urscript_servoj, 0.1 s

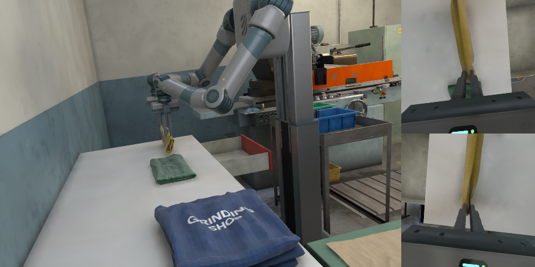R joints 22 43 -28 101 -125 94 -62, 534 -353 941, 2 15 -99, 100 0 2, 11. L joints 35 0 -53 89 33 -102 149, 528 -92 940, 1 -14 -99, -100 0 -1, 12. Torso joints 940. Base. Camera 683 1445 1287, -20 -95 -23, -97 23 -11
servoj([0.3796, 0.7574, -0.4803, 1.7576, -2.1796, 1.6448, -1.0756]) # right
rq_move(233) # right
servoj([0.6092, 0.0039, -0.9262, 1.5528, 0.5699, -1.7719, 2.5947]) # left
rq_move(232) # left
set_torso([0.940])
set_base([0.000, 0.000, 0.0000])

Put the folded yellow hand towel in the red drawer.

servoj([0.3091, 0.8246, -0.4201, 1.9272, -2.1378, 1.6545, -1.0008]) # right
rq_move(242) # right
servoj([0.5794, 0.0302, -0.9263, 1.7339, 0.5580, -1.8594, 2.6712]) # left
rq_move(241) # left
set_base([0.000, 0.000, -0.0004])
